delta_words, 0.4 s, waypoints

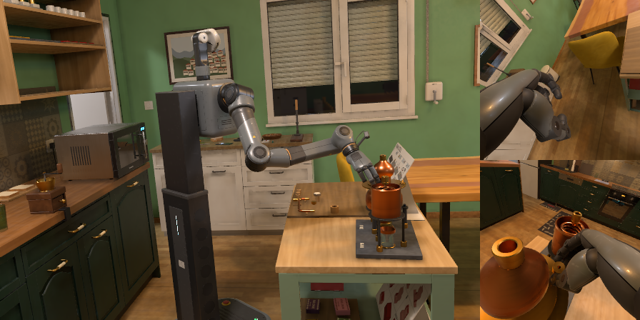R 476 458 1655, 41 91 -1, -2 0 -100, 21, tips 16 29 123, 25 67 124, 6 66 124, -13 41 58. L -42 297 2620, 0 100 0, -81 0 -59, 17, tips 17 -23 108, 26 -69 109, 6 -44 75, -13 -40 67. Base. Camera 1464, -2 20 98, 100 8 0

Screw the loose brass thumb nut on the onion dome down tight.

R right 1 up 2 near 4 ccw 45 open 2t500499500i500500500m500501500r500500500 L up 1 near 1 tipaway 0t500501500i500500500m500500500r500500499 B500500500
